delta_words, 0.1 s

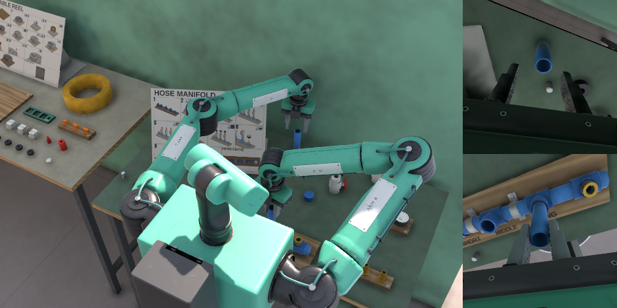R 65 1283 1009, -1 100 0, 78 1 -63, 24. L 179 1325 1429, -1 100 0, 94 1 -34, 56. Base. Camera 1443, -3 71 70, 100 5 0

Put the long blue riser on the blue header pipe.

R down 2 tipaway 0 close 24 L right 2 down 6 away 1 tipaway 0 B500500500
